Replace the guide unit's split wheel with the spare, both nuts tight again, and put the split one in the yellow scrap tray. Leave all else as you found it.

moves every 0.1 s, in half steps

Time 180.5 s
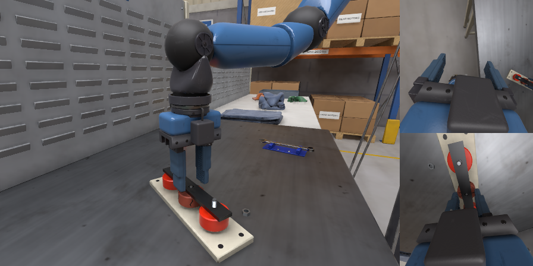C516 R500551333500600500417501444038e563477380 L577494243465586463423496564094e634504303

R500516500
R500510500
hold
hold
R500498500500500500462
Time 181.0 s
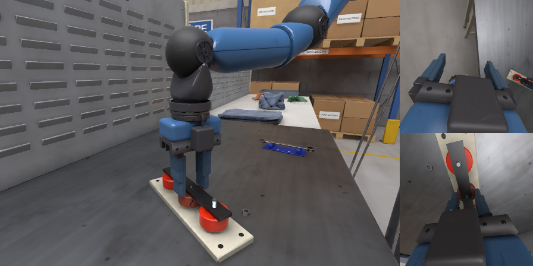C516 R500552333500600500417500444038e562476380 L577494243465586463423496564094e634504303

hold
hold
hold
hold
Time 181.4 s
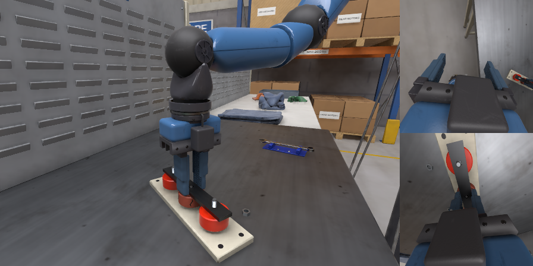C516 R500552333500600500417500444025e562476380 L577494243465586463423496564094e634504303

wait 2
R500496500
R500492500
R500486500
R500482500
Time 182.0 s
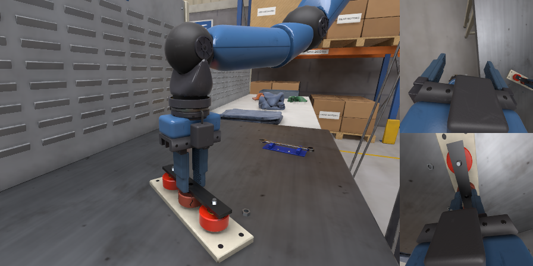C516 R500551333500600500417500444025e563477380 L577494243465586463423496564094e634504303

R502478500
R502478500
R502480500
R500482500
